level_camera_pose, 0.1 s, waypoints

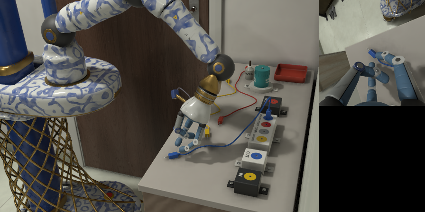R 11 669 951, -51 84 -19, 81 54 23, 28, tips 0 28 102, 17 9 147, -17 10 146. Base. Camera 712, -3 49 87, 100 6 0
R503667488449584481581554523028t500500500i500500500m500500500 B500500500

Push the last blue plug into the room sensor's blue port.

R500672487442579481575561524027m502499500
